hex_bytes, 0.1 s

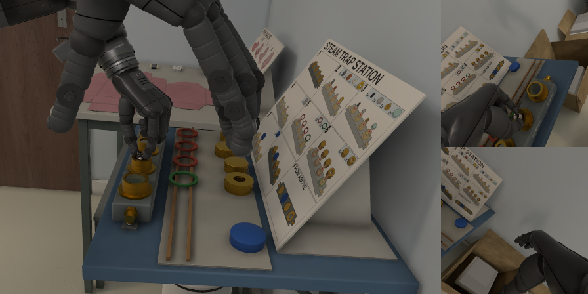R -37 103 261, 0 100 0, 99 0 12, 96, tips 15 -12 123, 21 106 124, 4 106 125, -13 107 122, -28 104 102. L -106 312 647, 0 100 0, -89 0 45, 4, tips 16 -32 125, 16 -59 126, 7 -43 71, -10 -41 63, -22 -40 57. Base. Camera 386, 5 41 91, 99 -11 0

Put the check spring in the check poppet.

8008008008008008000008008008008008008008008008008008008008008008007FD7FC7FE7FF8007C7FC47F98178047FA7E9805800800800800800800800800800800800800
